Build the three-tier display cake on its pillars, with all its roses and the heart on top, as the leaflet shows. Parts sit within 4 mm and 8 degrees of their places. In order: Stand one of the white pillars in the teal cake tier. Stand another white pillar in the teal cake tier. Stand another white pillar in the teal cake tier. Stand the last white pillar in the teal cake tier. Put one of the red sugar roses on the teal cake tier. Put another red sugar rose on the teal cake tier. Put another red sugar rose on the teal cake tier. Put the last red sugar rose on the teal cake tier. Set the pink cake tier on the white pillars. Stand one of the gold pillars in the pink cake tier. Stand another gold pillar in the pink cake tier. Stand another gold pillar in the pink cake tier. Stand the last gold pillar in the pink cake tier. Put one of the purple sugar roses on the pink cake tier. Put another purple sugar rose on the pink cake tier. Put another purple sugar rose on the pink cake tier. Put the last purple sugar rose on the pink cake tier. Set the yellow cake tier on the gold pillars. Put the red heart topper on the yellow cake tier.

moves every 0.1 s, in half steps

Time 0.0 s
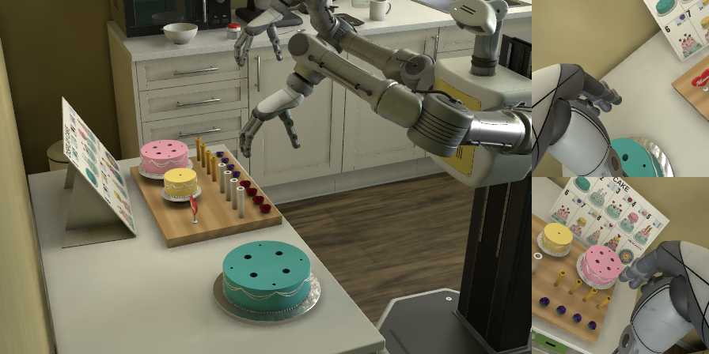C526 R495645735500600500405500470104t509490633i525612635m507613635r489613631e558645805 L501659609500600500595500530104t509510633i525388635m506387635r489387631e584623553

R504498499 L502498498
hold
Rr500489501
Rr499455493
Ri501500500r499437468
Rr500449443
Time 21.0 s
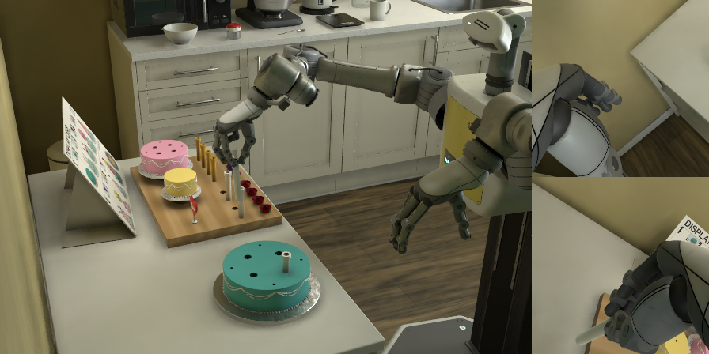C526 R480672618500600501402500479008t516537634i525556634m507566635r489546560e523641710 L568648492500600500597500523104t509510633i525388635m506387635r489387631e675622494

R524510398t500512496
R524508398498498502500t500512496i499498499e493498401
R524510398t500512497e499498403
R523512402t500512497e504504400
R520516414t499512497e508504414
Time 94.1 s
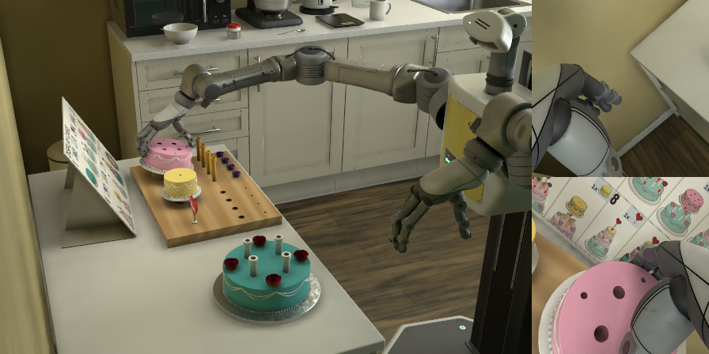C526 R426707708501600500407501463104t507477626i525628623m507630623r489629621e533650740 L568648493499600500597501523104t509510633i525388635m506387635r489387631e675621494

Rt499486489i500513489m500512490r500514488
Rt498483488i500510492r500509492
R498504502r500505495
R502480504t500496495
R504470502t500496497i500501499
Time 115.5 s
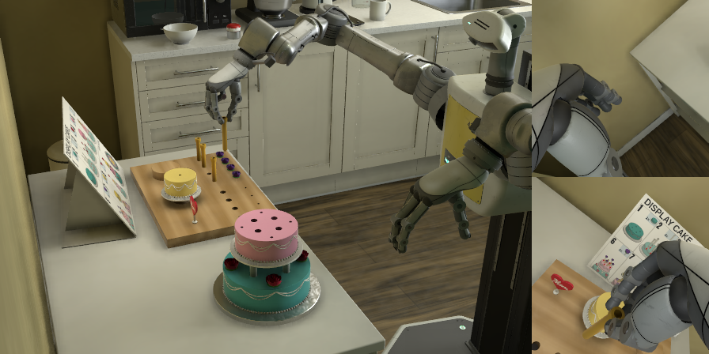C526 R471664666500600500407500464007t517539634i526563635m506561635r489547560e546623749 L568648493500600500597500523104t509510633i525388635m506387635r489387631e675622494

R538486401498494500500t499513496e467486447
R540486401500492500500t499513496e466482438
R540486401500492500500t499513496e466486436
R538488401498492500500t499513496e466488432
R538488401498492500500t499513495e469488429
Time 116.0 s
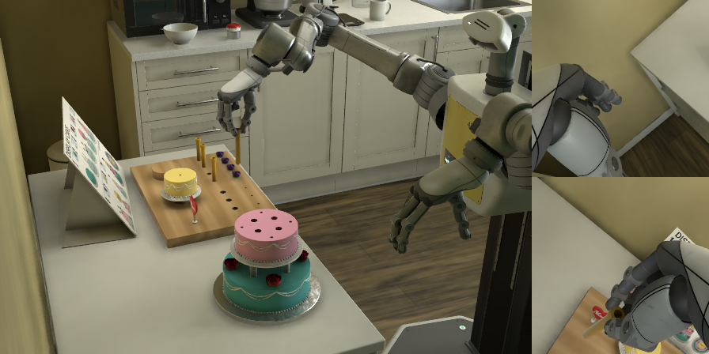C526 R481660638500600500409500458007t517539634i526563635m506561635r489547560e537618733 L568648492500600500597500523104t509510633i525388635m506387635r489387631e675622494

R537488403498494500500t499513495e471488425
R537488403498494500500t499513496e475488421
R537486403500494500500t499512496i498491497
R538486401500494500500t499512496
R538488401498494500500t499513496
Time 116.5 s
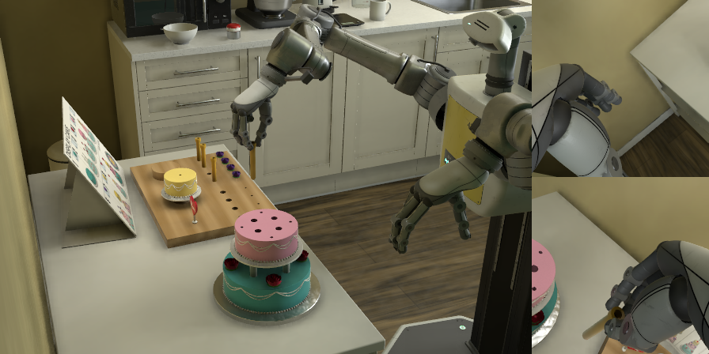C526 R492657608500600500412500452007t517539634i526563635m506561635r489547560e531615711 L568648492500600500597500523104t509510633i525388635m506387635r489387631e675622494

R539490403t499513496m500496498
R539490403498496500500t499513496e495486407
R537492405500494502500t499513495e501486408
R534496415500494502500t499513495
R529500428t498513496
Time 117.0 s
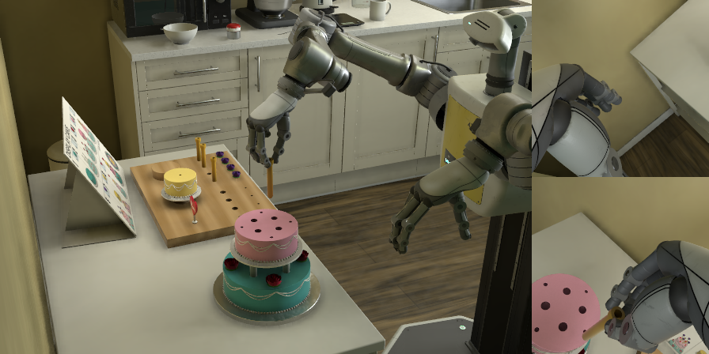C526 R501656584500600501414500449006t517539634i526563635m506561635r489547560e530612688 L568649492500600500597500523104t509510633i525388635m506387635r489387631e675622494

R519506452498496500500t498512496
R512508475498494500500t498512496
R507504493t498513496
Rt498513496
Rt498513496
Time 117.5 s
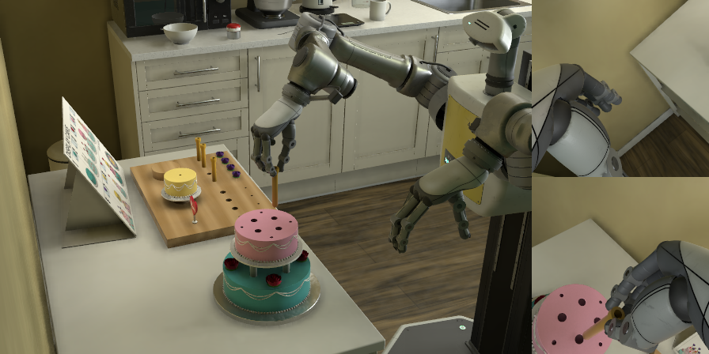C526 R503657577500600500416500446007t517539634i526563635m506561635r489547560e530613681 L568648493500600500597500523104t509510633i525388635m506387635r489387631e675622494

Rt498513496
Rt498513496
Rt498513495
R501498506t498513495
Rt498513495
Rt498512496
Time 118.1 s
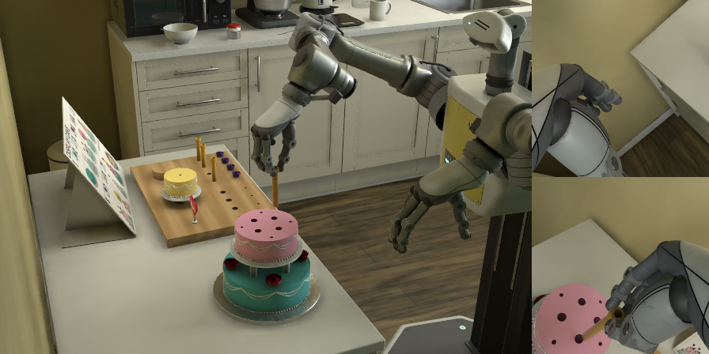C526 R503657577500600500416500446006t517539634i526563635m506561635r489547560e530613681 L568648492500600500597500523104t509510633i525388635m506387635r489387631e675622494

R500498504t498512496
Rt498512496
Rt497512496
R502504502498500502500t497512496
R502516504496502504500t497512496
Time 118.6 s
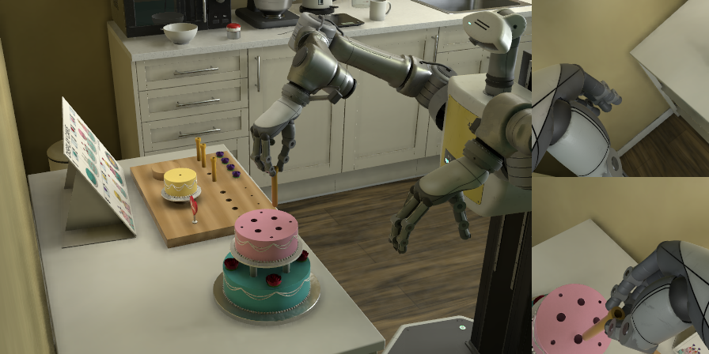C526 R503658577500600499416499446007t517539634i526563635m506561635r489547560e529613682 L568648492500600500597500523104t509510633i525388635m506387635r489387631e675622494

R501526506494502503500t497512496
R500530504t497512496
R500528502t497512496
R502522502t497512496e496508496
R502524502t497512496
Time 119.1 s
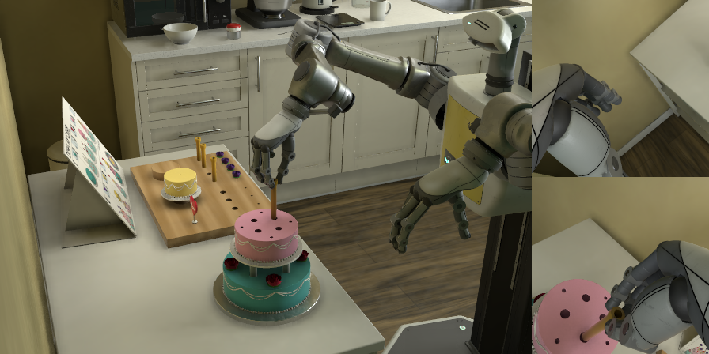C526 R503665577498600497415497447007t517539634i526563635m506561635r489547560e528617683 L568648492500600500597500523104t509510633i525388635m506387635r489387631e675622494

R502530504t497512496
R502540504t497512496
R502546502t497512496
R502542502t497512496
R502528502t497512496
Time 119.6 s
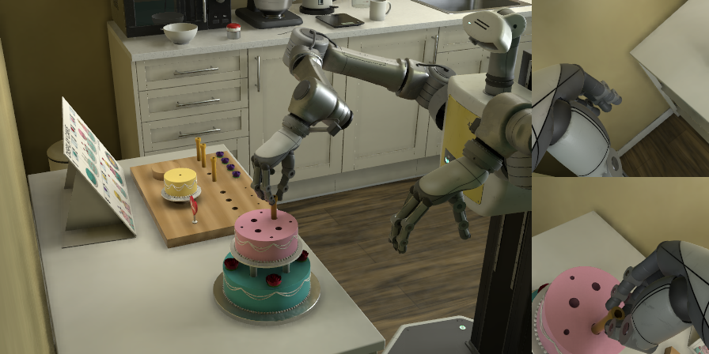C526 R503676577498600497415497447007t517539634i526563635m506561635r489547560e525624683 L568648492500600500597500523104t509510633i525388635m506387635r489387631e675621494

R502516502t497512496
Rt496512496
Rt496512496
Rt496512496
Rt496512496
Rt498506498i499495498m500498499
R502500502t500501500i500499500m500499500
Rt500499500i500501500m500501500
Ri500501500
Ri500501500m500502500
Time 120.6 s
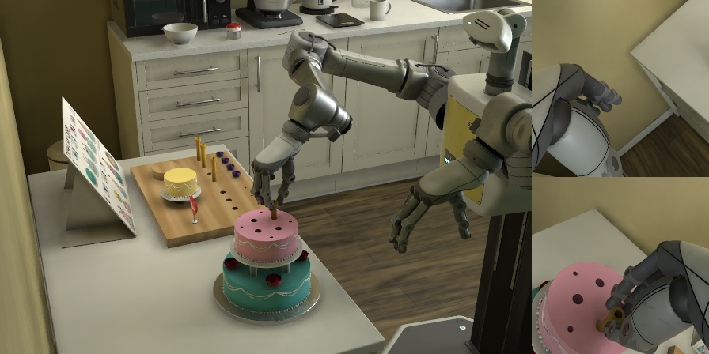C526 R503679577498600497415497447010t516537634i527564635m506562635r489547560e525625683 L568648492500600500597500523104t509510633i525388635m506387635r489387631e675621494

Rt500499500i500501500
Rt499495500i500505500m500506500
Rt499491500i499509500m500510500r500498505
R502490504
R502474504r500499506
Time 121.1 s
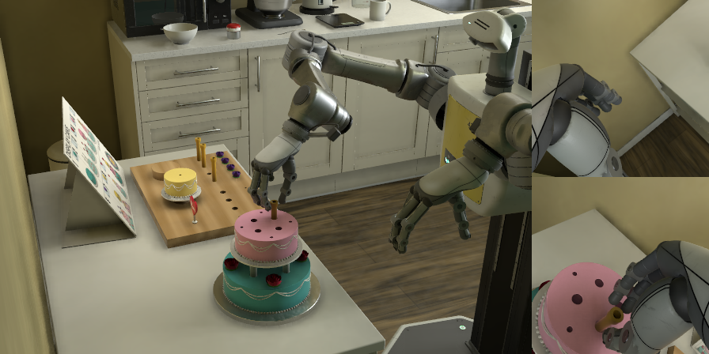C526 R503677577498600497415497447028t515529634i526573636m506572635r489545565e525625683 L568648492500600500597500523104t509510633i525388635m506387635r489387631e675621494

R499460512t500499500i500501500r500499506e507476507
R493456529500498500500m501501500e508474523
R483468557r500499503e503484549
R472488584500498500500r500499502
R466504599
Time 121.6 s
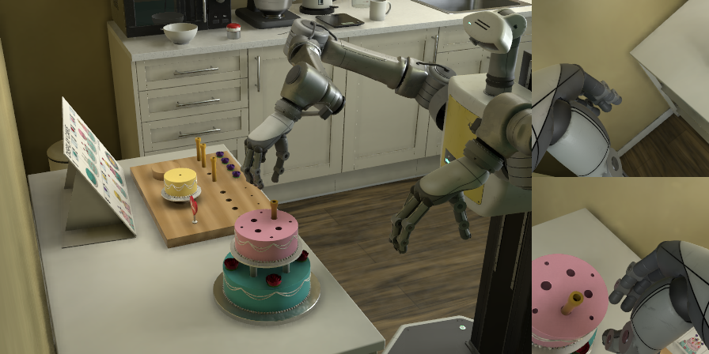C526 R499670588498600497416497446029t515528634i526573636m507573635r489544571e526620695 L568648492499600500597500523104t509510633i525388635m506387635r489387631e675622494

R466516603502498498500
R466520601e508516587
R468522599e514514586
R468522599500498500500e516518582
R466524599e520520582
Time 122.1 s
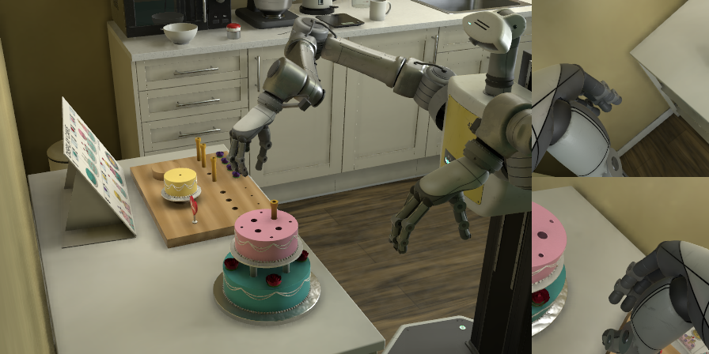C526 R488677618499600497417497444029t515528634i526573636m507574635r489543571e529625720 L568648492499600500597500523104t509510633i525388635m506387635r489387631e675622494

R466526601502498498500
R466526599502498498500
R466524599
R468524599500498500500
R468524599e533508557
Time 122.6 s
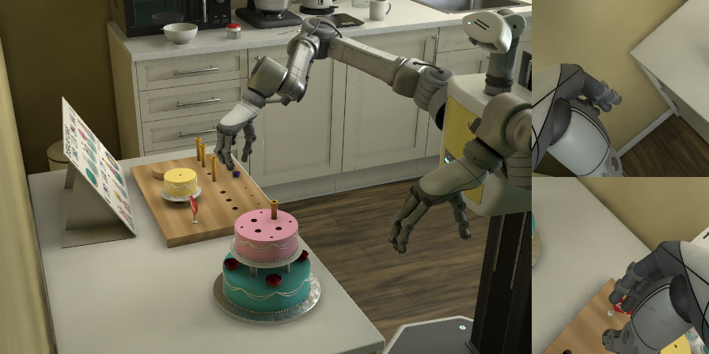C526 R479684645499600498418498443029t515528634i526573636m507574635r489543571e537630741 L568648493500600500597500523104t509510633i525388635m506387635r489387631e675622494

R466524601502498500500
R466524599
R466526599500498500500
R466526599
R466526599502498500500
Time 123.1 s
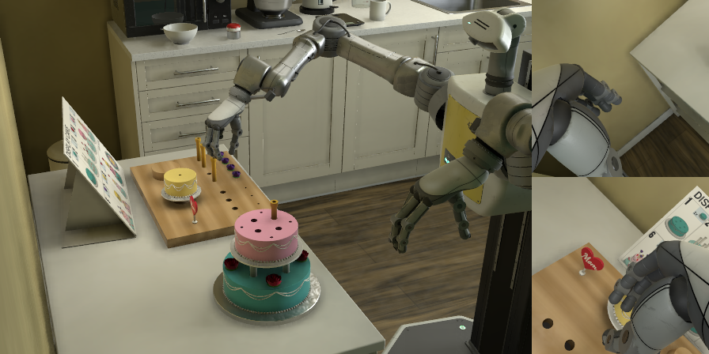C526 R470690669499600498419498441029t515528634i526573636m507574635r489543571e547633755 L568648493500600500597500523104t509510633i525388635m506387635r489387631e675622494

R468528599e524506526
R469530597e520506522
R469528589500500500500e514510517
R474528578e507510511
R482526559502498500500
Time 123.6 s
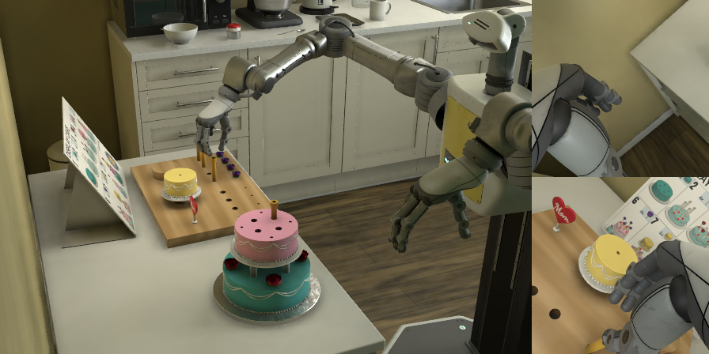C526 R461700696500600499420499440029t515528634i526573636m507574635r489543571e552635761 L568648493500600500597500523104t509510633i525388635m506387635r489387631e675622494

R490522537
R496512518
R499504506
hold
hold
hold
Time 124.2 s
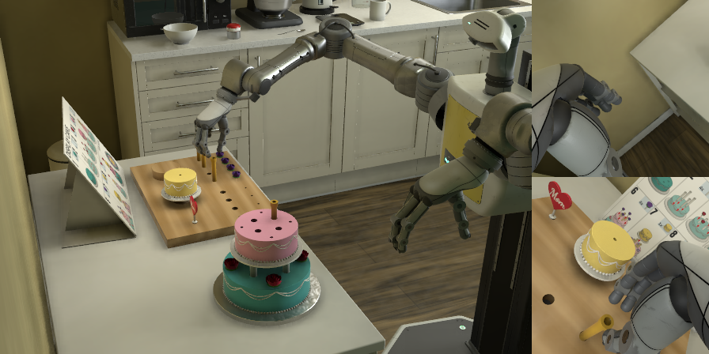C526 R460702699500600500420500440029t515528634i526573636m507574635r489543571e553636762 L568648493500600500597500523104t509510633i525388635m506387635r489387631e675622494

hold
hold
R502498498
hold
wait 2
R502512502t500503500i500496500m500497500
